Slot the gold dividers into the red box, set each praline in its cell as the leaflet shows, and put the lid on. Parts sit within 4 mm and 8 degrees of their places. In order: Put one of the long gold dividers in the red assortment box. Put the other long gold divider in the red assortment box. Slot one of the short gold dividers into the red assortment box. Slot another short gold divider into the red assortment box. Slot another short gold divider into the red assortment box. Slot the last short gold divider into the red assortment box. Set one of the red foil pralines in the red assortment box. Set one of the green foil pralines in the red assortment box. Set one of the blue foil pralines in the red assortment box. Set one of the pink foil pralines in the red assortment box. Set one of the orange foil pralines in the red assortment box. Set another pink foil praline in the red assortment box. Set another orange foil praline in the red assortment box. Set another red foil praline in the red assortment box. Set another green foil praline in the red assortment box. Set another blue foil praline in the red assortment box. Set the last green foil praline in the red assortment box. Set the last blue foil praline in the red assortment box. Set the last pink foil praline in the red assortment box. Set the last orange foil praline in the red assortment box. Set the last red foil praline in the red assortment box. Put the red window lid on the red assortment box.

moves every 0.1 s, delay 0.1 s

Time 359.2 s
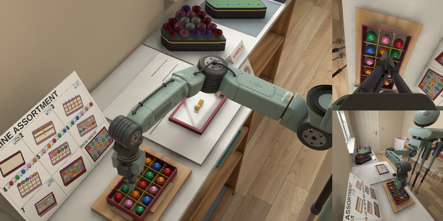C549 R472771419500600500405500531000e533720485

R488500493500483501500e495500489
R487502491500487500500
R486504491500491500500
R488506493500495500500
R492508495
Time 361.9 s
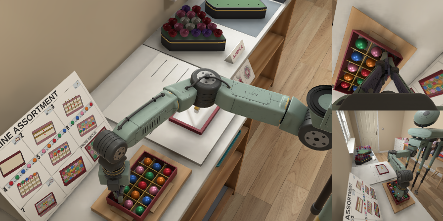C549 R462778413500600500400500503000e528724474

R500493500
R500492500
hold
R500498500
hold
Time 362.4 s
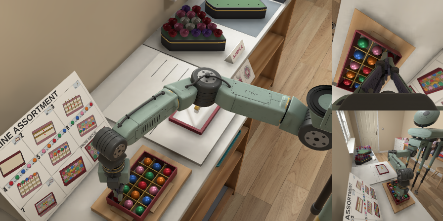C549 R462775413500600500400500503000e528723474

hold
R500497501e501496501
R501493502e502492502
R506492509500503500500
R510494515500507500500
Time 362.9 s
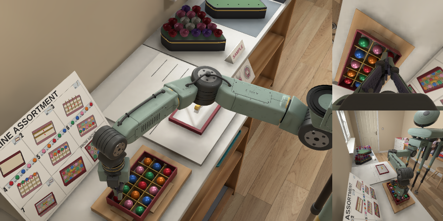C549 R462773413500600500400500503000e528721474

R511496518500511500500
R511497517500515500500
R511498516500518500500
R511499516500518500500e510496518
R511500517500518499500e510496517
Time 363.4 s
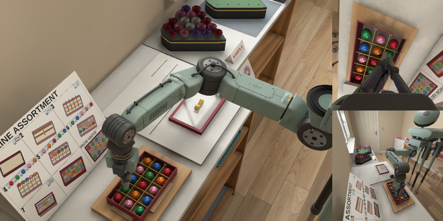C549 R468771422500600500403500525000e533720484

R511500516500518499500e510499517
R511500516500518500500e510500517
R511500516500518500500e511497516
R510500517500518499500
R511501517500518499500
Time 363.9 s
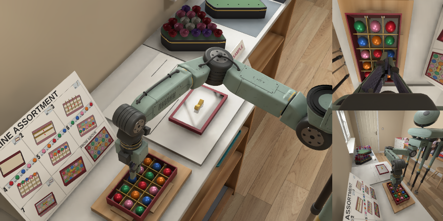C549 R474771430499600500417499556000e538719494

R510500516500518500500
R510500516500518500500
R511501517500517499500e513497515
R512502518500515499500e514498516
R512503518500510500500e514498515
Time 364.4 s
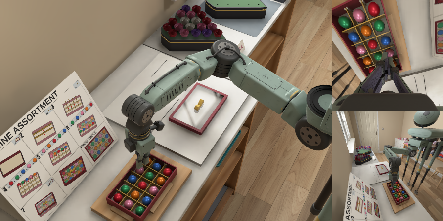C549 R480771439500600500440500580000e545718502

R510505515500504500500
R506509510
R502511504
R501510500
R500506500
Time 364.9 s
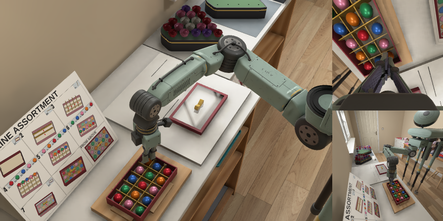C549 R484775446500600500448500586000e550719508

R500503500
hold
hold
hold
R500502500
R500504500
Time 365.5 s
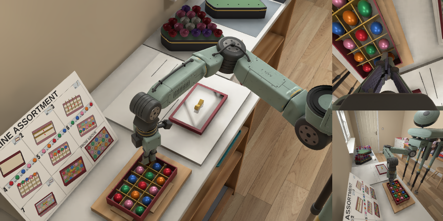C549 R484777446500600500448500585000e550721508

hold
R500502500
hold
R499501500
R498501501
R498501501
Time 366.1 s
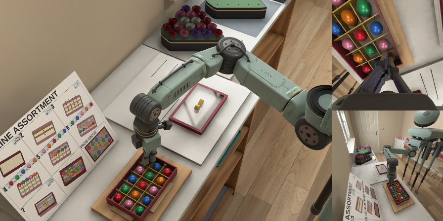C549 R484778446500600500448500585000e550721508

R498501501
R498500501
R498501501
hold
R499499500
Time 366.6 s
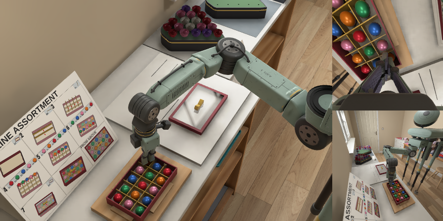C549 R483778446500600500448500585000e550721507

R499496500
R500493500
R500492500
R500494500
hold
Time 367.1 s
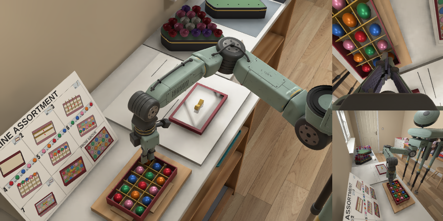C549 R483775446500600500448500585000e550720507

hold
hold
R500498500500501500532
R500495500
R500490500500501500500e501492499
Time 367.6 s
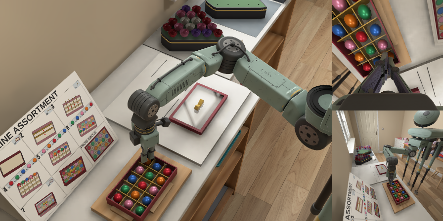C549 R483774446500600500449500586002e550720507

R500486500500503500500e502488499
R500485500500509500500
R500486500500514500500
R500487500500517500500
R500487500500518500500
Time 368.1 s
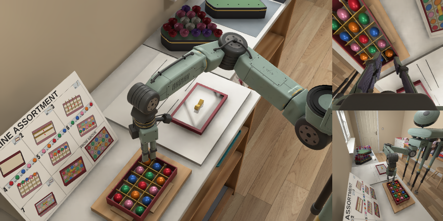C549 R483767446500600500462500593032e550715506

R500487499500518500500
R501487499500518500500
R501488499500518500500e502489498
R500488500500518499500e502487497
R500487499500519499500
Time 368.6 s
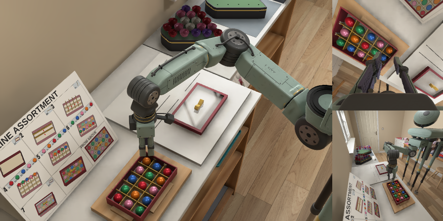C549 R483760446500600500496500600032e551711505

R501487499500518500500
R501488498500518500500
R502488498500518500500
R503490495500517500500
R505493493500516500500e502490497
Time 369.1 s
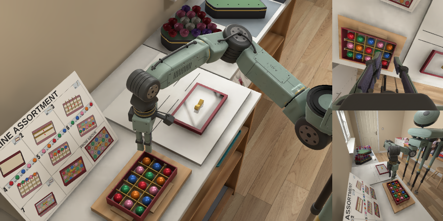C549 R484753445500600500530500595032e551705504

R506497492500512500500
R506499492500507500500
R504500494
R502500496
hold
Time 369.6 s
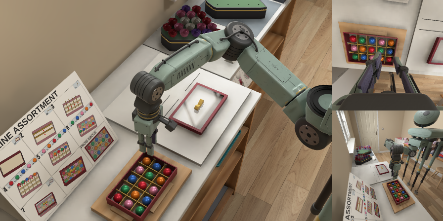C549 R486752441500600500544500590032e552702503

hold
R500500500
hold
R500500499
R497500494
R494500488
R491500483
R490500482
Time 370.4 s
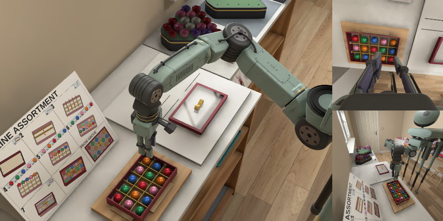C549 R485752438500600500544500590032e550702501

R492500486
R495500491e496497493
hold
hold
hold
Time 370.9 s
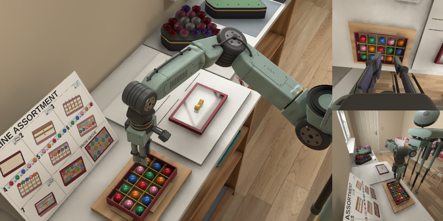C549 R482752432500600500544500590032e545702495

R499500500
hold
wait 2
R500500499500500500468
R500500497500499500500
R500500494500497500500
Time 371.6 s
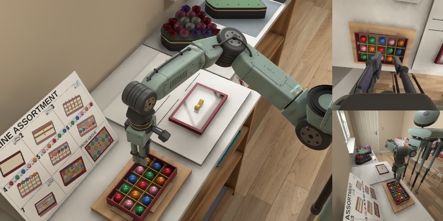C549 R482752432500600500544500590032e545702495

R499500492500494500500
R499500491500489500500
R499500490500484500500
R499500491500481500500
R500500493500481500500e497501496
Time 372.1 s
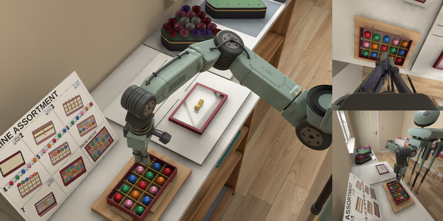C549 R481752428500600500529500596000e543703493

R500500493500481500500
R500500493500481500500
R499500494500481500500
R499500494500481500500
R499500494500482500500
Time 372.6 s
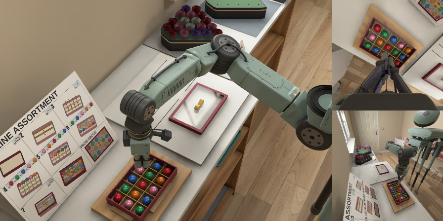C549 R481752424500600500493500600000e540705490

R499500494500482500500e497502496
R499500494500481500500e497502496
R500500494500481500500e498501497
R500500494500481500500
R499500493500481500500
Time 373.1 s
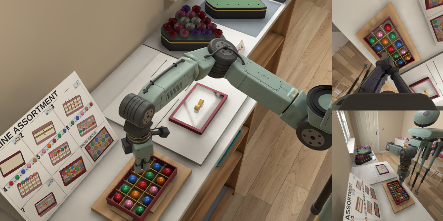C549 R480752421500600500459500591000e538707488

R499501493500481500500
R500501494500481500500
R500500494500481500500
R499499494500481500500
R499500493500481500500e498501496
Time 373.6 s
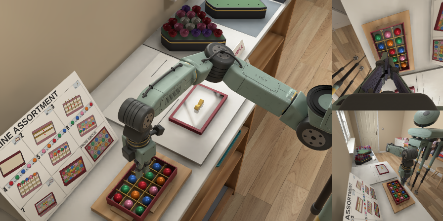C549 R480752417500600500430500571000e536709486

R499500494499481500500e498500496
R500500494500482500500
R500501494500481500500
R499501493500481500500
R499501494500481500500
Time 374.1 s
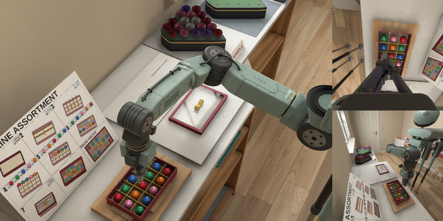C549 R480752414500600500409500542000e534711483

R500501494500481501500e498501497
R500502494500482501500e498501497
R500502494500481500500e497501495
R499503494500481500500
R499503495500482500500
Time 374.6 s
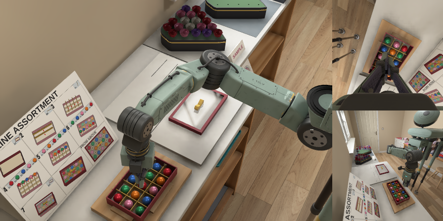C549 R480753411500600500400500508000e533712481

R500504496500481500500
R500504496500481500500
R499505495500481500500
R499505495500481500500
R500505496500482500500e499502498
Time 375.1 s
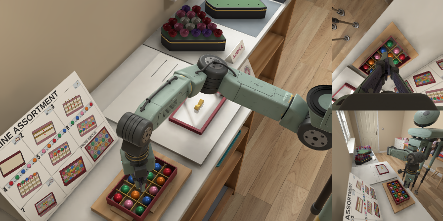C549 R479755408500600500404500472000e531715479

R500505497500482500500e499500498
R499505497500482500500
R499506497499481500500
R500506498500481500500
R500505498500481500500
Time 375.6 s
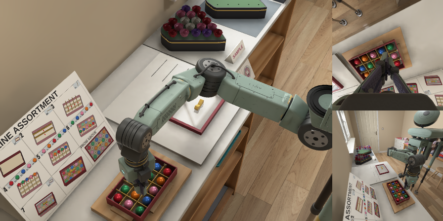C549 R479758406500600500419500441000e530717478

R500506497500481500500
R500506498500481500500e499503499
R500506498500481500500e500501500
R500505498500481500500
R500506498500481500500
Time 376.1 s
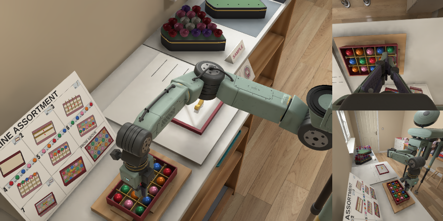C549 R479761405500600500445500416000e530720477

R500506499500481500500
R500506499500482500500
R500506499500482500500
R500507499500481500500e500503501
R500508499500481500500e501501502
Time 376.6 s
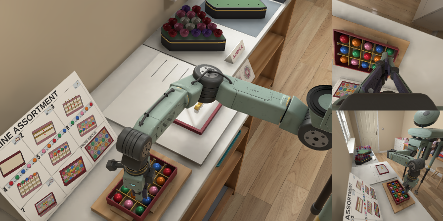C549 R479764404500600500478500402000e529723477

R500509499500482500500
R500511499499486500500
R500513499499490500500
R500514500500495500500
R500513500
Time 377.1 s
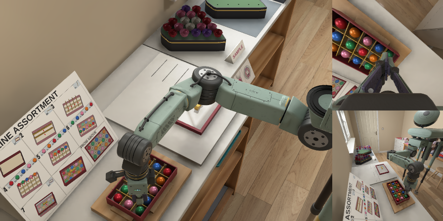C549 R479770404500600500507500400000e529726477

R500511500
R500508500
R500505500
hold
hold
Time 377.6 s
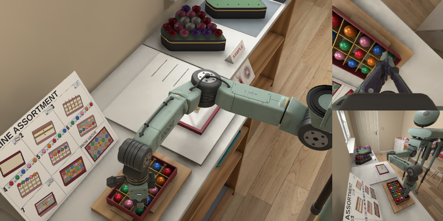C549 R479775404500600500508500400000e529729478

hold
R500502500
R500504499
R500504500
R500502500
R500501500
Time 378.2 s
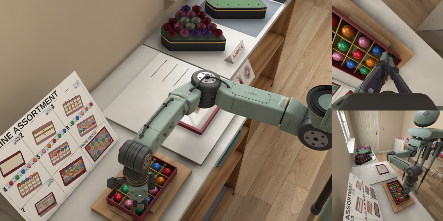C549 R479776404500600500508500400000e529729478

hold
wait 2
R500502500
R500504500
hold
R500502500
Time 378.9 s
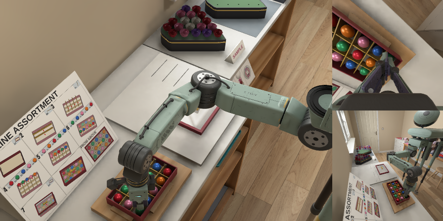C549 R479777404500600500508500400000e529730478

R499501500
hold
R498501500
R498501500
R497501500
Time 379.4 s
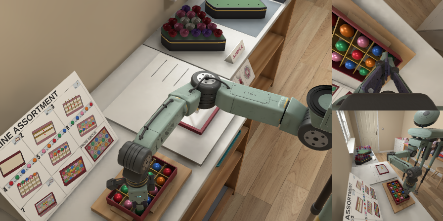C549 R478778404500600500508500400000e529730478

hold
R498501500
R499500500
R499499500
R499496500
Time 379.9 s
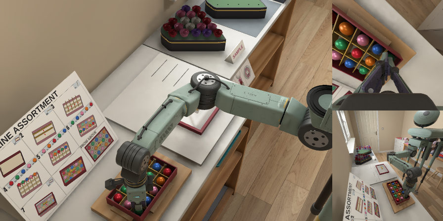C549 R478778403500600500508500400000e528730477

R500493500
R500492500
R500495500
hold
hold
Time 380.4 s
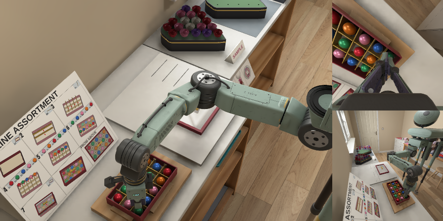C549 R477775403500600500508500400000e528729477

R500494500500500500532e501494501
R501488501e501491501
R504487504e503492505
R507491506
R507496506
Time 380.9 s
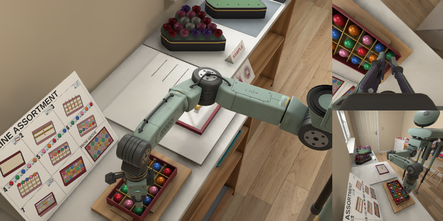C549 R479771405500600500508500400018e529726477

R505498504
R503500503
hold
hold
hold
R500497501
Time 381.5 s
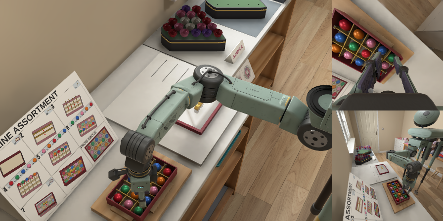C549 R481770406500600500508500400032e530726480

R502493504500500500503
R506492513500501500500
R510494522500503500500e512489522
R514496530500508500500e519482531
R516497534500513500500e521487533
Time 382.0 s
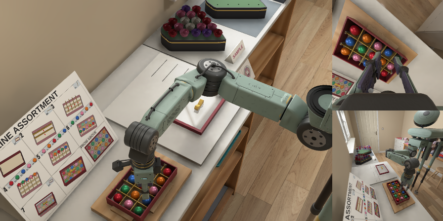C549 R484767413500600500505500400035e533724485

R515499532500516500500e520496530
R512500528500518499500e517499524
R512500526500518499500e517500522
R512500525500518499500e517500521
R512500526500519500500e518498520
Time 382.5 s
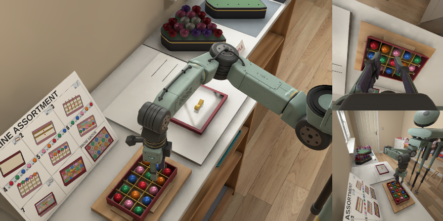C549 R491767429500600500474500403035e543720500

R511500525500518500500
R511500524500517499500
R512500525500518499500
R512500526500519500500
R512500526501519500500e522495517
